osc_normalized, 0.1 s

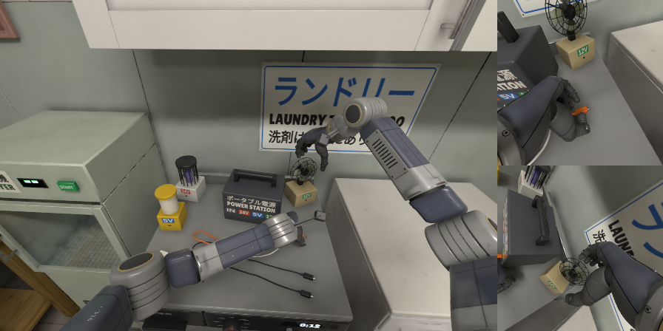R 680 -251 1082, 13 -11 -99, 83 55 5, 76, tips 15 1 124, 21 92 125, 4 92 125, -13 93 122, -28 93 108. L 560 -215 865, 0 -45 -89, -100 1 0, 12, tips 17 -28 106, 17 -66 108, 7 -44 74, -10 -40 66, -21 -39 59. Base. Camera 123 -8 1461, 82 -6 -57, -8 -100 0

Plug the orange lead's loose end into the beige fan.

[0.000, 0.000, 0.000, 0.000, 0.000, 0.000, -0.58, 0.000, 0.000, 0.000, 0.000, 0.000, 0.000, 0.000, 0.000, 0.000, 0.000, 0.000, 0.000, 0.000, 0.000, 0.000, 0.002, 0.011, -0.034, 0.007, 0.001, 0.016, 0.75, 0.000, 0.000, 0.000, 0.000, 0.000, 0.000, 0.000, 0.000, 0.000, 0.000, 0.000, 0.000, 0.000, 0.000, 0.000, 0.000, 0.000, 0.000]
